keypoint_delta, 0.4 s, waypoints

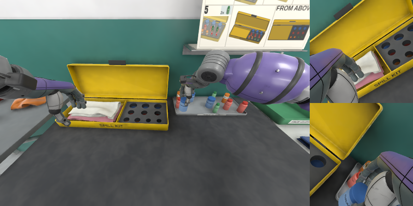R 144 295 403, 0 100 1, -7 -1 100, 36, tips 16 20 124, 24 70 125, 6 71 126, -10 43 55. L -253 225 238, 0 100 0, -1 0 -100, 60, tips 15 -9 124, 21 -84 125, 4 -84 125, -13 -85 121. Base. Head 0 38. Camera 418, 0 62 79, 100 0 0

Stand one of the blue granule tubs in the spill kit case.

R341500510508500515492501482t500511498i499496499m500494499r500499501 L500500500499500496499500505t500500500i500500500m500500500r500500500
